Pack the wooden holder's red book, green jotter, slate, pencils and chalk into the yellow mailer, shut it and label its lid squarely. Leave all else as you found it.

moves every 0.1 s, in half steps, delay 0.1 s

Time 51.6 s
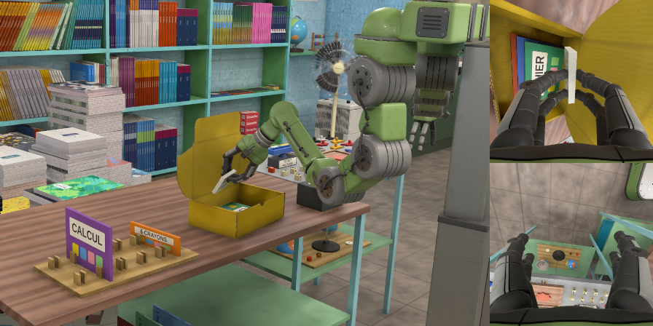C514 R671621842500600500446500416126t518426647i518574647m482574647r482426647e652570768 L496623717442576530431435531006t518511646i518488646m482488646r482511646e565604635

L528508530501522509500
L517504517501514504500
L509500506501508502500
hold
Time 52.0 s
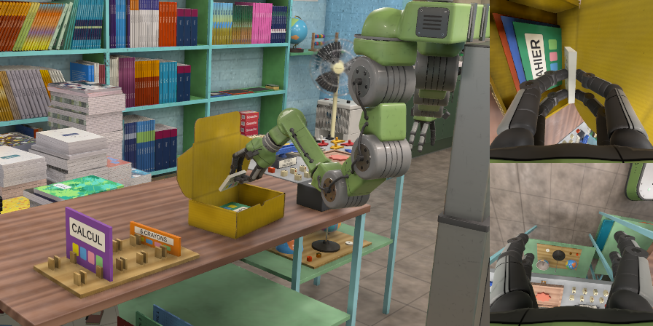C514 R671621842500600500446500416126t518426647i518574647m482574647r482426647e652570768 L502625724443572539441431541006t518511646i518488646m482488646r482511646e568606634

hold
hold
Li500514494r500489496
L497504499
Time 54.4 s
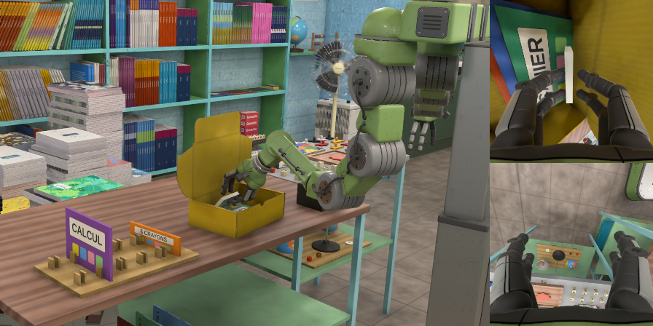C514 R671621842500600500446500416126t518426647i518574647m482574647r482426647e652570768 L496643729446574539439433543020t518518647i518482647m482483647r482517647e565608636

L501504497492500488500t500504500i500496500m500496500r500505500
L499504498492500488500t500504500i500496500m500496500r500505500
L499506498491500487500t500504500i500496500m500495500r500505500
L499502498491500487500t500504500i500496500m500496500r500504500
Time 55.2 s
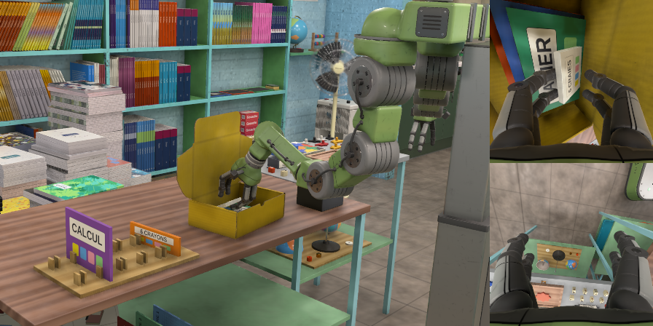C514 R671622842500600500446500416126t518426647i518574647m482574647r482426647e652570768 L496646729459587529429450550040t518528647i518472647m482472647r482528647e560603644

L502494496494500492500
L502496496495500493500
hold
hold
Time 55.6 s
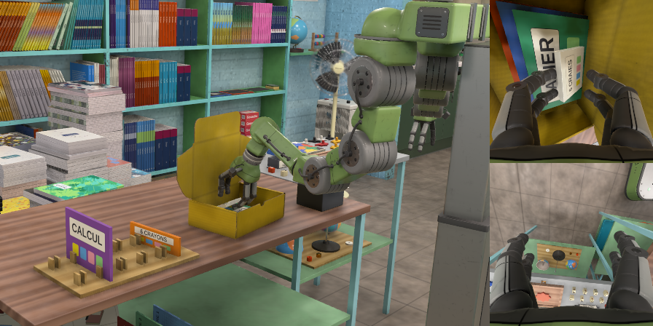C514 R671621842500600500446500416126t518426647i518574647m482574647r482426647e652570768 L497645729464590525427456552044t518530647i518470647m482470647r482530647e557601646

hold
L507498493
L511496488t500499500m500501500r500499500
L512494479500496500500
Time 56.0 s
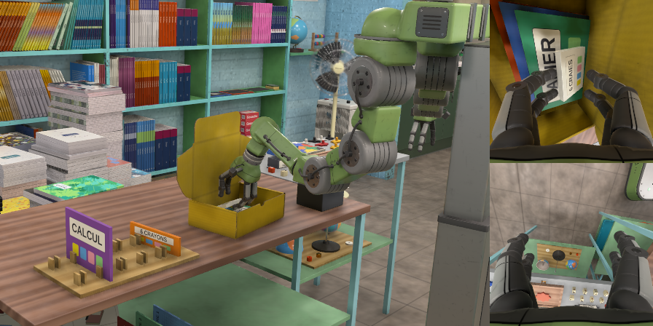C514 R671622842500600500446500416126t518426647i518574647m482574647r482426647e652570768 L498645728464590525427456552044t518530647i518470647m482470647r482530647e557601646

L508490470501488497500t500497500i500504500m500504500r500497500
L501482453503480493500t500495500i500506500m500506500r500495500
L496474437502470489500t500495500r500495500
L493466420501462487500t500495500i500506500m500506500r500495500
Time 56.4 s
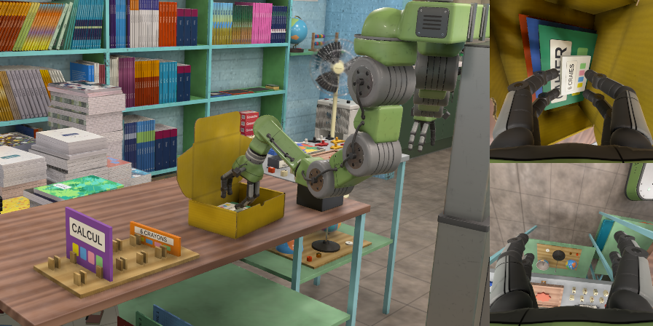C514 R671622842500600500446500416126t518426647i518574647m482574647r482426647e652570768 L499643721465591523421458544037t518526647i518474647m482474647r482527647e559602642

L488462409500456486500t500495500i500505500m500505500r500495500
L485462404501452484500t500498499i500504499m500503499r500497499
L477464407501450484500t500494498i500509497m500509497r500492498
L463472411501450484500t500499500i500502500m500502500r500499500
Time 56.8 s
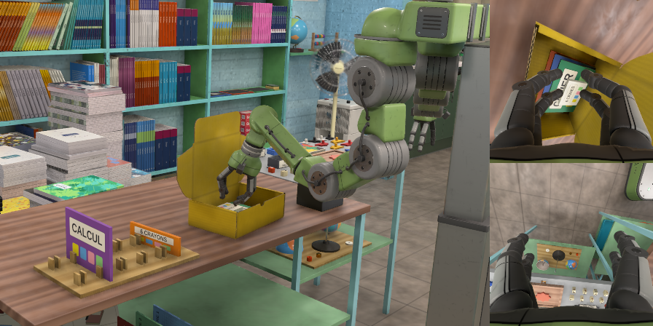C514 R671621842500600500446500416126t518426647i518574647m482574647r482426647e652570768 L496636703468594514407466517026t518522646i518479647m482479647r482522646e560602636

L449482416500450483500t500496500i500506499m500506499r500495499
L432492423500452483500t500501501i500497501m500497501r500501501
L420500429501452484500r500501501
L415504433501452484500
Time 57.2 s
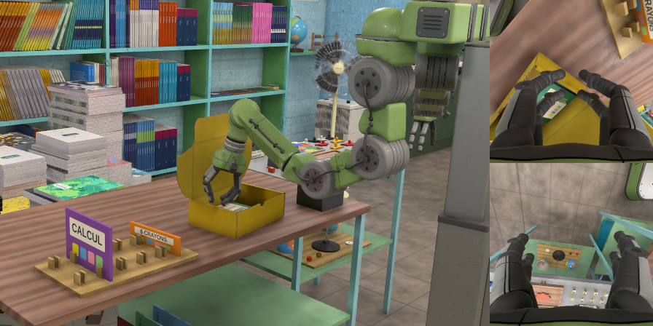C514 R671621842500600500446500416126t518426647i518574647m482574647r482426647e652570768 L485633687476597506404477483020t518519646i518483646m482483646r482519646e554599633

L413506431501450484500
L413506431501450484500t500501500
L415508430501452484500
L415508430503452486500
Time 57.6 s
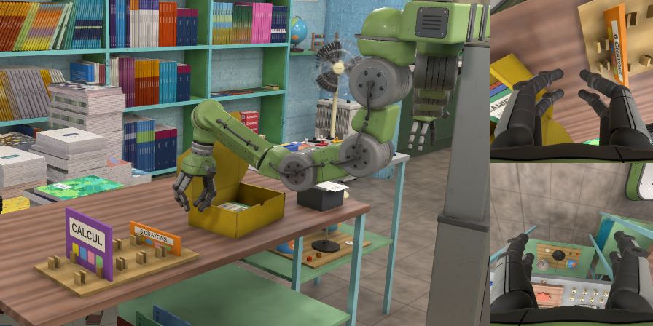C514 R671621842500600500446500416126t518426647i518574647m482574647r482426647e652570768 L468634673487599501414489451024t518520646i518480646m482480646r482520647e541595634

L418508430503454486500
L427506436502458489500
L439504447502466492500
L457502462501476494500
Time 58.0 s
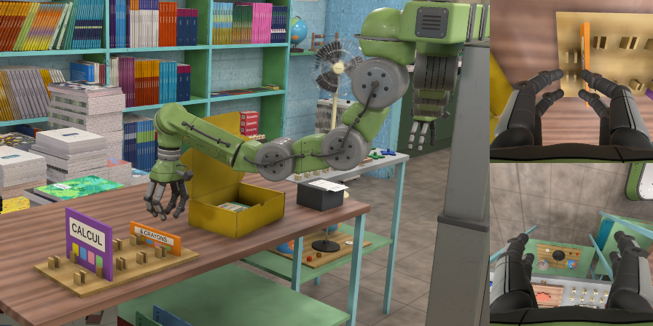C514 R671621842500600500446500416126t518426647i518574647m482574647r482426647e652570768 L452636660497600499432498426024t518521646i518480646m482480646r482520647e526588632

L473500475501484497500
L488498486501492497500
hold
hold
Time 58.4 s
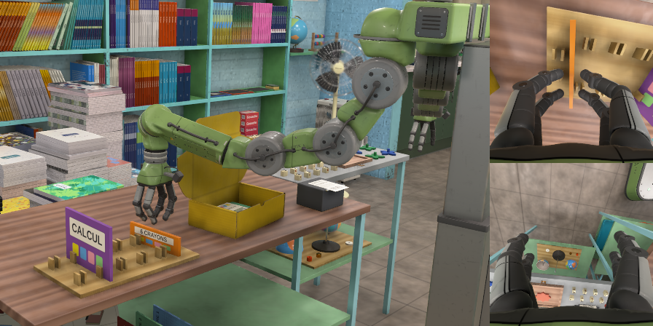C514 R671621842500600500446500416126t518426647i518574647m482574647r482426647e652570768 L447636655500600500440500420024t518521646i518480646m482480646r482520647e520585630

hold
L501512497
L499526498501500502500
L500540500
L502546499t500498500i500502500m500502500r500497500
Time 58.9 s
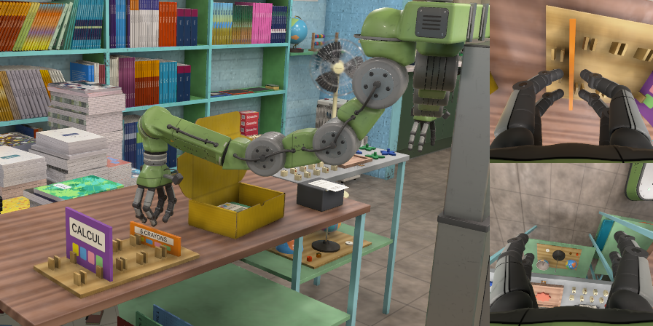C514 R671621842500600500446500416126t518426647i518574647m482574647r482426647e652570768 L447639656500600500440500420024t518521646i518480646m482480646r482520647e520585630

L502540499t500496500i500504500m500504500r500495500
L501526497t500496500r500495500
L501510497t500496500i500504500m500504500r500495500
Lt500496500i500504500m500504500r500495500
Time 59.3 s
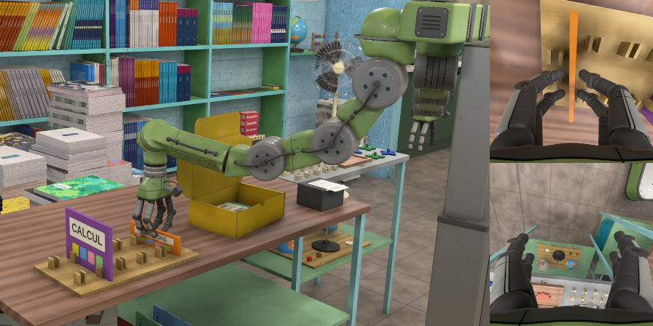C514 R671621842500600500446500416126t518426647i518574647m482574647r482426647e652570768 L447647656500600500440500420018t518517646i518483646m482483646r482516647e520588630

L501498497t500496500i500504500m500504500r500495500
Lt500496500i500504500m500504500r500494499
Lt500496500i500504500m500504500r500494499
Lt500496500i500505500m500504500r500495500
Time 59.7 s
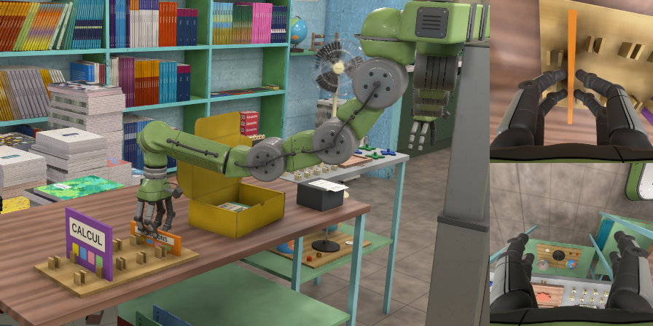C514 R671621842500600500446500416126t518426647i518574647m482574647r482426647e652570768 L447647656500600500440500420010t518513646i518487646m482487646r482511647e520588630

Lt500496500i500499500m500499500r500500499
Lt500499499i500503498m500503498r500496498
Lt500496497i500509496m500509496r500491495
Lt500493496i500515494m500514494r500487494
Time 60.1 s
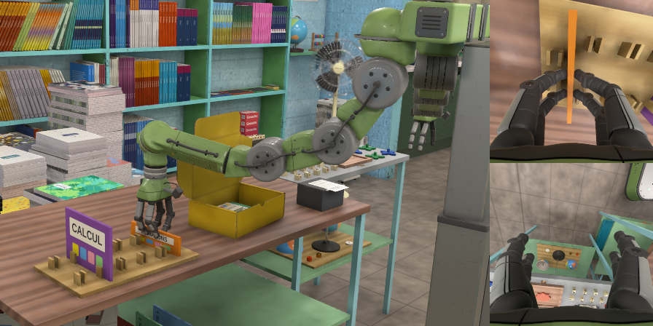C514 R671621842500600500446500416126t518426647i518574647m482574647r482426647e652570768 L447647656500600500440500420007t518510647i518487647m482487647r482510646e520588630

Lt500492497m500514495r500487495
Lt500492497i500512495m500513495r500487495
hold
hold
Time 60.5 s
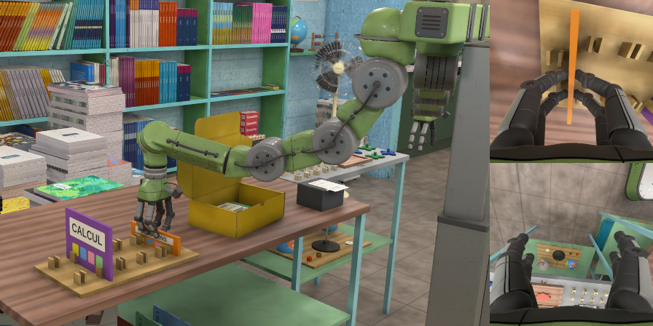C514 R671621842500600500446500416126t518426647i518574647m482574647r482426647e652570768 L447647656500600500440500420004t518510646i518490646m482489646r482509646e520588630

L501488497
L501474497498500501500
L501454497498504504500
L503440498499510506500
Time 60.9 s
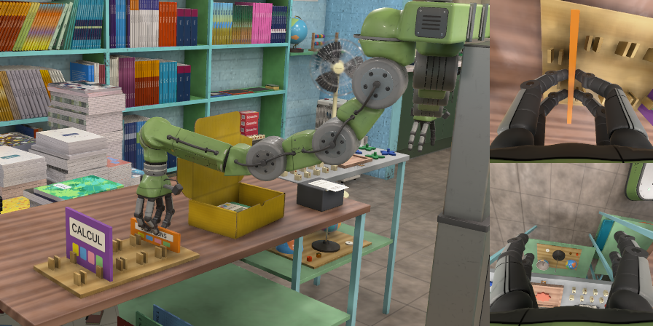C514 R671621842500600500446500416126t518426647i518574647m482574647r482426647e652570768 L447644656499600499440499420004t518510646i518490646m482489646r482509646e520588630

L510430500500518510500
L521430505497524514500
L535444512497530517500
L549460518497534517500
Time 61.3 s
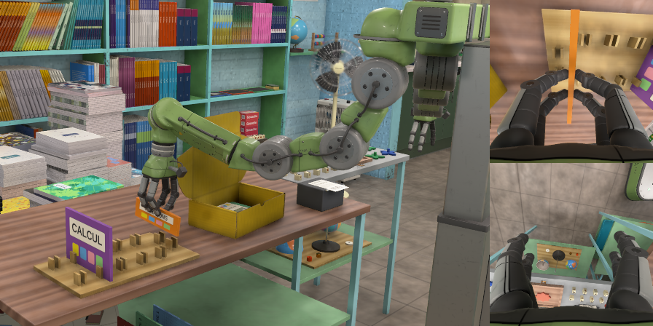C514 R671621842500600500446500416126t518426647i518574647m482574647r482426647e652570768 L449630657490600499430492429004t518510646i518490646m482489646r482509646e524587630

Re497498502 L563476525497534517500e569524498
L573486528495534518500e577530495
L579492530496534519500e580534493
L578494532498534518500e575534489
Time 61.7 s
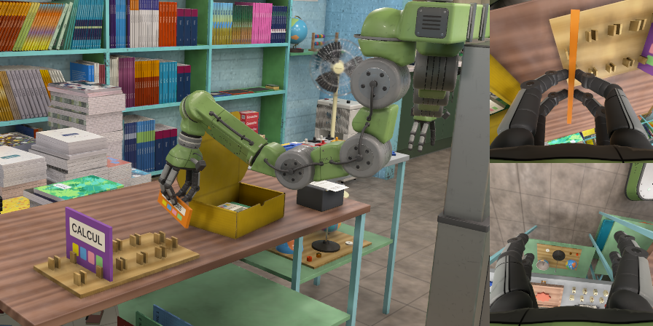C514 R671621842500600500446500416126t518426647i518574647m482574647r482426647e652570768 L462626662477597500417480449004t518510646i518490646m482489646r482509646e538592629

L571494539497534517500e568528489
L562494545497534517500e559522494
L552494554498534518500
L543494563498534518500
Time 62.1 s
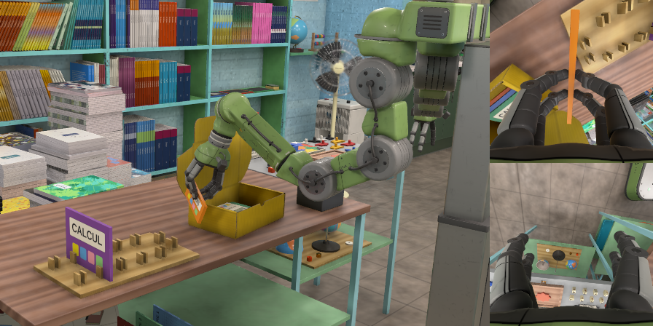C514 R671621842500600500446500416126t518426647i518574647m482574647r482426647e652570768 L476624671465593505410468470004t518510646i518490646m482489646r482509646e553599627

L533494569498534518500
L528494573498534518500
L526494577498534518500
L528494576498534518500
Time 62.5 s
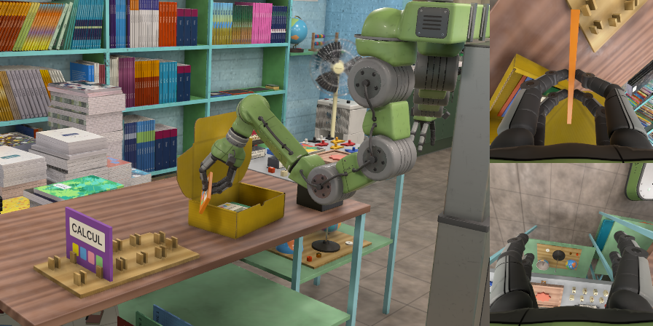C514 R671621842500600500446500416126t518426647i518574647m482574647r482426647e652570768 L482623687455588513411455493004t518510646i518490646m482489646r482509646e559601629

L529496574498534518500
L530500572498534518500
L533506572499534520500
L534510571499534520500
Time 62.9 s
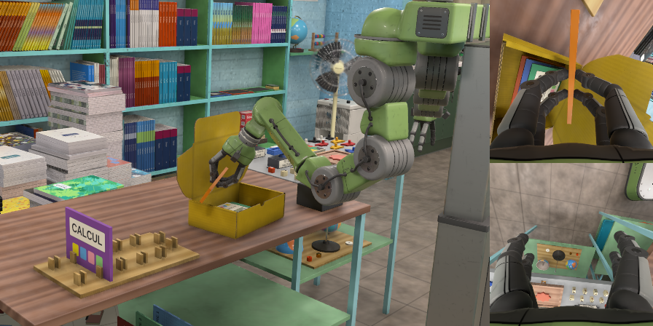C514 R671621842500600500446500416126t518426647i518574647m482574647r482426647e652570768 L487623703448582522418444515004t518510646i518490646m482489646r482509646e561603632

L538514569499534520500
L537514567498534518500
L534514559499530516500
L528512551499526516500
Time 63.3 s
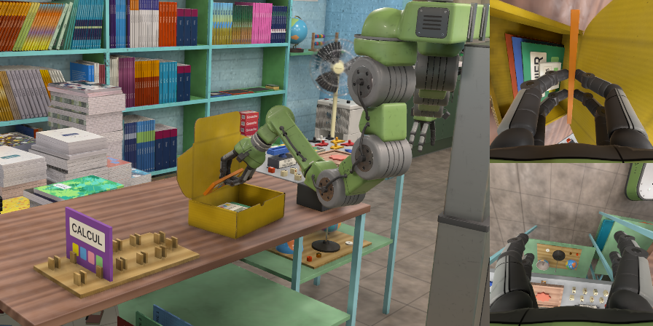C514 R671621842500600500446500416126t518426647i518574647m482574647r482426647e652570768 L495625718444576534432435534004t518510646i518490646m482489646r482509646e565605633

L521508534501518512500
L514506520500512507500
L506502508
hold
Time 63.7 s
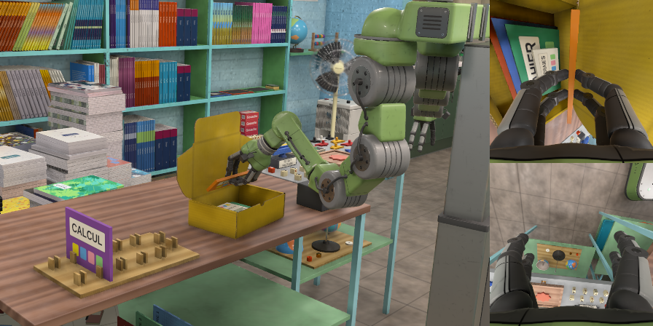C514 R671621842500600500446500416126t518426647i518574647m482574647r482426647e652570768 L498627725443572540441431542004t518510646i518490646m482489646r482509646e566606634

L501498497
hold
R499496496t500503500i500498500m500498500r500502500 L501500497
R489496491500498500500t500505502i500493503m500493503r500507503 L497518499
R477494484501494502500t500516505i500476506m500476506r500524506 L494538502t500491496i500511496m500512495r500486494
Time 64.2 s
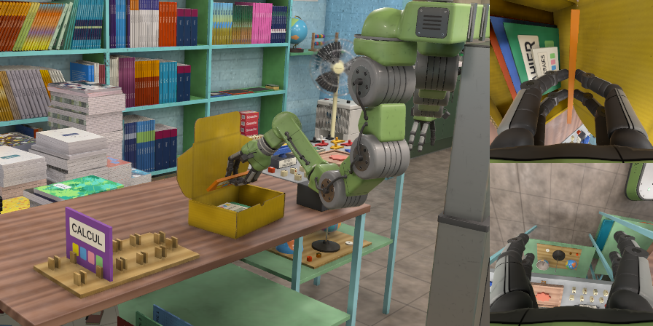C514 R671621842500600500446500416126t518428647i518573647m482573647r482427647e652570768 L498628726443572540442430542004t518510646i518490646m482489646r482509646e566606634

R457492476501488502500t500503499i500497499m500497499r500503499 L489562502
R440488469501482502500t500500498 L486572505
R418486459501478502500i500508496m500508496r500492496 L491560504
R409484456501476502500t500501499i500501498m500501498r500499498 L494534502t500494497i500509496m500509496r500490495
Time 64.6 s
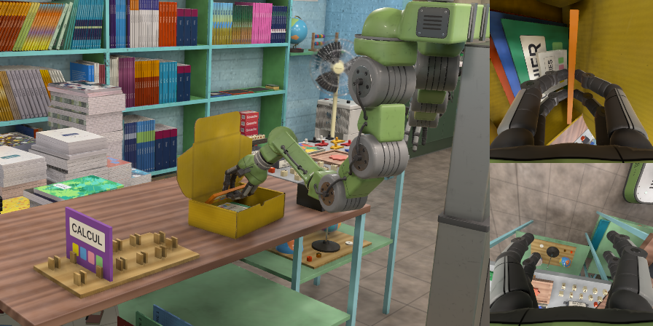C514 R661620838499600501454500411116t518433647i518565648m482565648r482435648e648578765 L496640727443572539441431542004t518510646i518489646m482489646r482509646e566609634

R412484456501476502500t500505499i500497499m500497499r500503499 L499514498t500498499i500503499m500503499r500497499
R421486460501478502500t500507500i500496500m500496500r500504500 Lt500501500i500499500m500499500r500501500
R423486458499478503500i500496500m500496500r500504500
R414484457499476503500i500495500m500495500r500505500 L502496499498502497500t500501500i500499500m500499500r500501500
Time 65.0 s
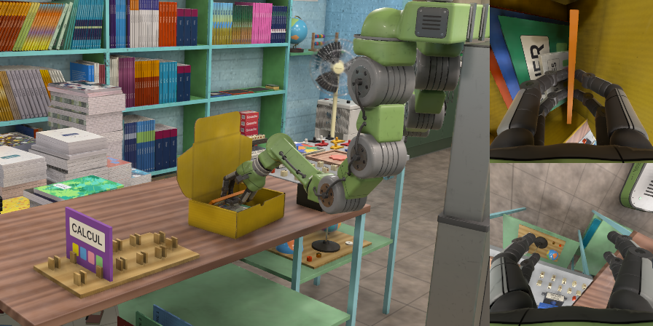C514 R644618830499600502469502405109t518438647i518563647m482563647r482437647e639584758 L495644727443572540441431542007t518511646i518488647m482487646r482510647e566609634

R406482455501474502500t500505500i500492500m500492500r500508500 L500496500495502493500
R401482454501474502500t500507500i500495500m500495500r500505500 L497496499494500492500t500503500i500497500m500497500r500503500
R399482453502474503500t500509500i500495500m500495500r500505500 L496498498493500490500t500503500r500504500
R401482452501472504500t500507500i500495500m500495500r500505500e462476458 L499498498492500488500t500509500i500492500m500492500r500510500e492494513
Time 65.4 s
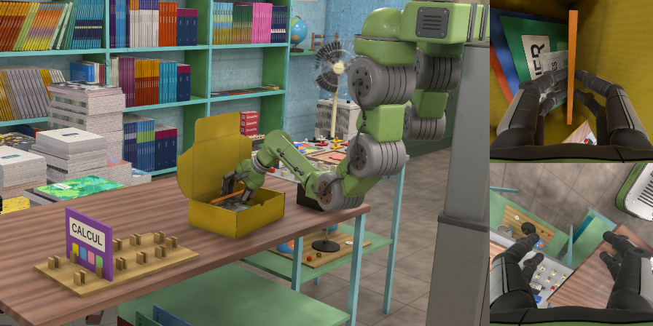C514 R624615821497600503486502401096t518445647i518556647m482556647r482444647e631582749 L495643727446576538439435544010t518513646i518486647m482486646r482512647e565608636

R401482452499472503500t500506500i500492500m500492500r500508500e464470459 L501500497491500487500t500503500i500497500m500497500r500504500e492500513
R401480452501472502500t500505500i500495500m500495500r500505500 L502500499491500487500t500507500i500493500m500493500r500508500
R402482453502474503500t500506500i500495500m500495500r500505500 L502502499491500487500t500503500i500497500m500497500r500504500
R401482454502474503500t500506500i500495500m500495500r500505500 L501500497491500487500t500509500i500492500m500492500r500509500
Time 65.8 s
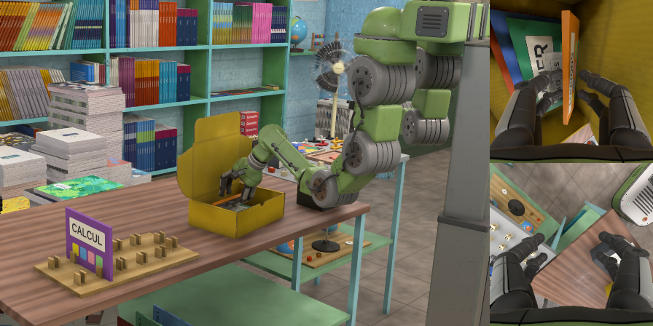C514 R604611811496600503506504400081t518452647i518550647m482550647r482450647e623578740 L495644727453582533433443548023t518520646i518480647m482480647r482519647e562607639

R399482453502472503500t500506500i500492500m500492500r500509500 L502498496492500488500t500503500i500497500m500497500r500503500
R401482452501472502500t500506500i500495500m500495500r500505500 L502496496492500488500t500507500i500493500m500492500r500507500
R404484452501474502500t500506500i500493500m500493500r500507500 L504494495492500488500r500505500
R402484453501474504500t500504500r500505500 L504492495493500490500
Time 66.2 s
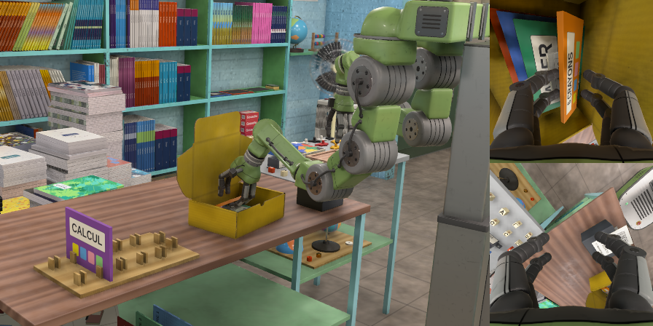C514 R584608802494600504525505403068t518460647i518543647m482543647r482457647e616577735 L496644727461588528429452551036t518526646i518474647m482473647r482526647e559604643

R413484458501476504500t500504500i500495500m500495500r500505500 L504494495495500493500m500499500
R447488473501484502500i500495500m500495500r500505500
Rt500509498i500487498m500487498r500513498
Rt500501500i500499500m500499500r500501500e506466488 Le499482503
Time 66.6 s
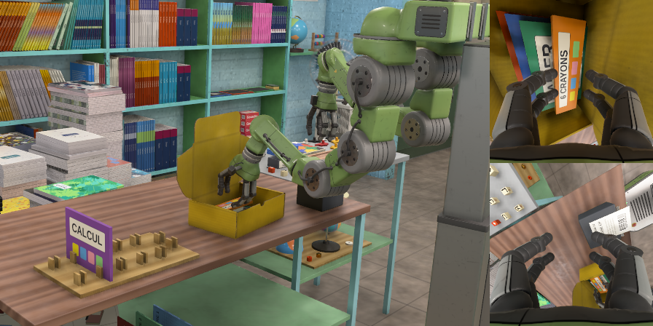C514 R569606795492600504538506408057t518464647i518537647m482537647r482463647e610576732 L496643726464590526427456552042t518529646i518471647m482470647r482529647e558603645

Rt500499500i500500501m500500501r500499500 L503498498
Ri500504501m500504501r500496501
R499498496
R497498495t500503500i500497500m500497500r500503500 L499496496t500497500i500503500m500503500r500497500
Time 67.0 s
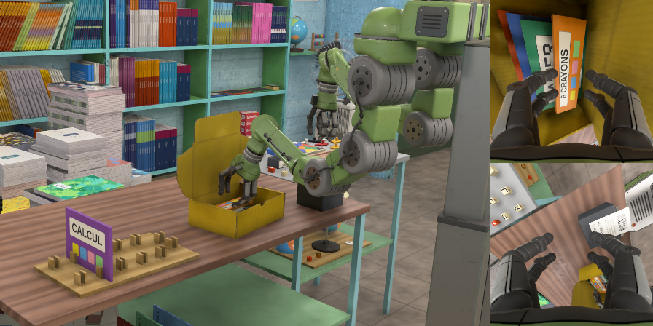C514 R570606795492600503538506408054t518465647i518535647m482535647r482465646e611571731 L497643726464590526427456552042t518529646i518471647m482471647r482529647e558602645

R487494492500498500500t500507499i500490498m500490498r500510498 L496488491i500505499m500505499r500495499
R475488485501494502500t500501500i500499500m500499500r500501500 L494474480501500502500t500500501i500501500m500501500r500499500
R454478476501486502500t500504500i500496500m500496500r500504500 L489454466505500504500t500496500i500505500m500505500r500495500
R436470467501482502500t500507499i500490498m500490498r500509499 L484436453506500505500t500498500i500503500m500503500r500497500
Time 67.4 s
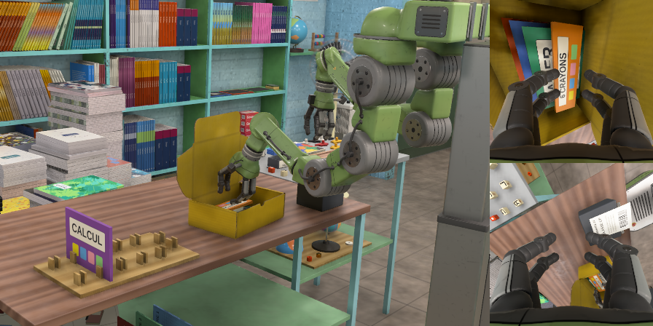C514 R566605794491600503540507409046t518469646i518530646m482530646r482470646e609571730 L496640724464589526427455552037t518527647i518474647m482474646r482526646e558602644

R418462459501478502500t500500501i500499500m500499500r500500501 L479420442507500507500t500499500i500501500m500500501r500499500
R411462455502476503500t500503500i500497500m500496500r500503500 L477412435508500509500t500496500i500503500m500503500r500497500
R405466454504474502500t500503501i500498501m500498501r500503501 L475408432508500509500t500496499i500505499m500505499r500495499
R402472453504472502500 L473408433507500507500t500499500i500501500m500501500r500499500
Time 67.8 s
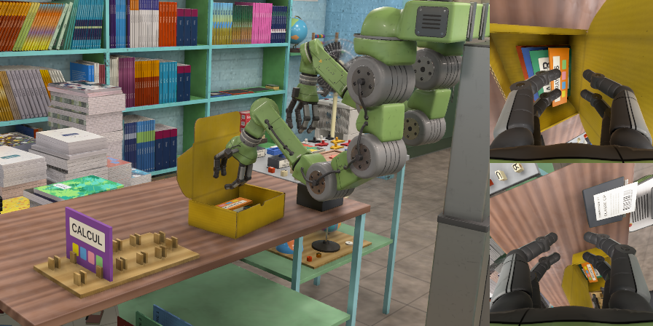C514 R549598786490599503554508416039t518472647i518527646m482526646r482473646e602566730 L492624713459585532430448549030t518523647i518477647m482476647r482523646e559602637

R401482452502472503500t500505500i500496500m500496500r500505500 L470410436505500504500t500499500i500501500m500502500r500499500
R401490452501474504500t500507498i500491498m500491498r500509498 L464416440502500499500t500496500i500505499m500506499r500495499
R399500453502474503500t500516494i500478492m500478492r500522492 L452424448496500491500t500501500i500500501m500501500r500501500
R402504453502474503500t500501500i500499500m500499500r500501500 L437438461488500479500t500500501i500499500r500500501
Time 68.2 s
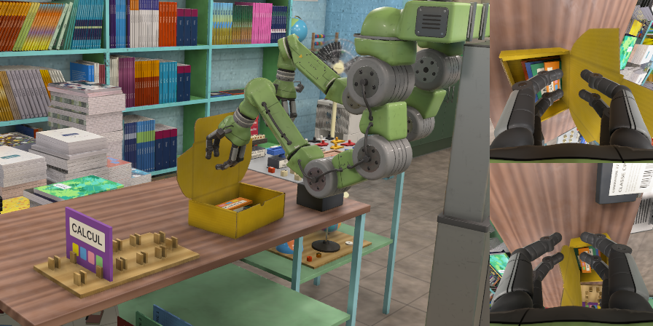C514 R528595776488599502569510428024t518480646i518520645m482519645r482481646e592563729 L485606700458584534431446548023t518520646i518481646m482481646r482520646e557598633

R411508459502478503500t500496502i500505502m500505502r500495502 L423454483480502468500i500498501r500502501
R428506467502482503500 L415468500476502461500t500499500i500499500
R451504478502486503500 L423478515474500462500
R471502486 L437488522478500469500
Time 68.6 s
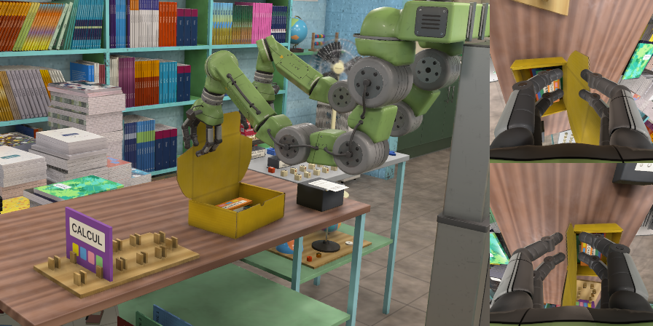C514 R511597768487599502579511440024t518480647i518520646m482519646r482481646e581562728 L469598697479595522422470555026t518521647i518479647m482479646r482521647e539580641

R490500492499496503500 L460492523485500479500
Rr500499500 L479496515491500487500
L495498506495500493500
R505496497
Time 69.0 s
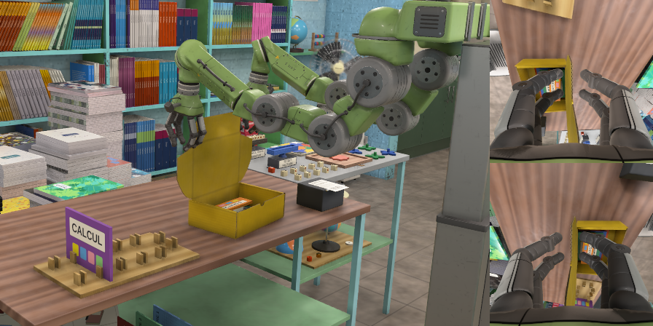C514 R508597767486599501581512442026t518479647i518521646m482520646r482479647e579562727 L462597701494599512419488557025t518521647i518479647m482479646r482521647e524563650

hold
hold
hold
hold
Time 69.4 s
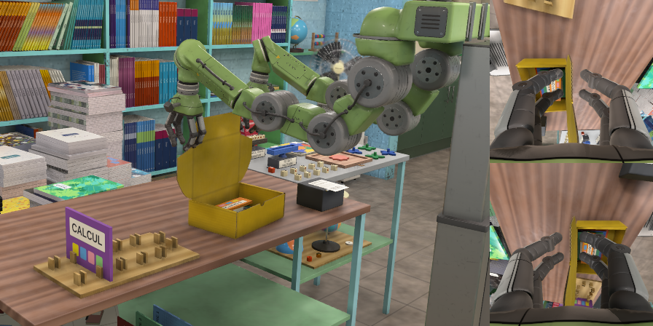C514 R508597767486599501581512442026t518479647i518521646m482520646r482479647e579562727 L462597701495599512419488557025t518521647i518479647m482479646r482521647e524562650

R504498499
L504498499
hold
hold
